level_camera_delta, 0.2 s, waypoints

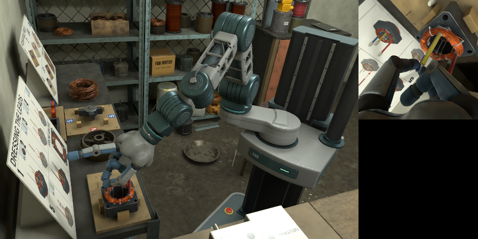R -145 580 605, -63 74 -24, 35 0 -94, 2, tips 0 -10 157, -24 0 98, 0 11 157, -124 0 138. Base. Camera 704, 4 53 85, 100 -8 0

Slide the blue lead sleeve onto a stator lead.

R500506500500500500498t500503499i500500500m500496498r500500500 B500500500
